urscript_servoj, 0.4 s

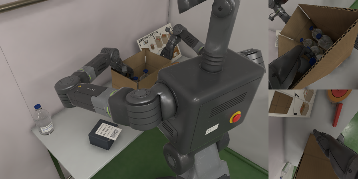R joints 54 27 -24 53 72 -96 99, 587 -217 981, 5 96 -29, -2 -29 -96, 28, tips 55 104 74, 26 141 101, 4 154 102, -18 145 97, -40 123 85. L joints 74 29 -82 87 85 -61 -30, 493 44 962, 7 15 -99, -13 98 14, 20, tips 15 -28 124, 24 -65 126, 6 -61 126, -10 -43 56, -22 -42 51. Torso joints 379. Base. Camera -367 460 1705, 67 -37 -64, -49 -87 -2
servoj([0.9398, 0.4733, -0.4244, 0.9273, 1.2592, -1.6744, 1.7362]) # right
rq_move(180) # right
set_thumb([0.055, 0.104, 0.074]) # right
set_index([0.026, 0.141, 0.101]) # right
set_middle([0.004, 0.154, 0.102]) # right
set_ring([-0.018, 0.145, 0.097]) # right
set_little([-0.040, 0.123, 0.085]) # right
servoj([1.2893, 0.5021, -1.4303, 1.5129, 1.4904, -1.0671, -0.5230]) # left
rq_move(202) # left
set_thumb([0.015, -0.028, 0.124]) # left
set_index([0.024, -0.065, 0.126]) # left
set_middle([0.006, -0.061, 0.126]) # left
set_ring([-0.010, -0.043, 0.056]) # left
set_little([-0.022, -0.042, 0.051]) # left
set_torso([0.379])
set_base([0.000, 0.000, 0.0000])

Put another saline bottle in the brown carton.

servoj([0.9394, 0.4738, -0.4239, 0.9298, 1.2598, -1.6750, 1.7373]) # right
set_index([0.026, 0.141, 0.099]) # right
set_ring([-0.017, 0.145, 0.097]) # right
set_little([-0.039, 0.123, 0.085]) # right
servoj([1.2641, 0.4943, -1.4499, 1.4947, 1.4735, -1.0333, -0.5360]) # left
rq_move(242) # left
set_thumb([0.016, -0.055, 0.114]) # left
set_index([0.021, -0.050, 0.120]) # left
set_middle([0.006, -0.047, 0.119]) # left
set_little([-0.021, -0.042, 0.051]) # left
set_base([0.000, 0.000, 0.0001])
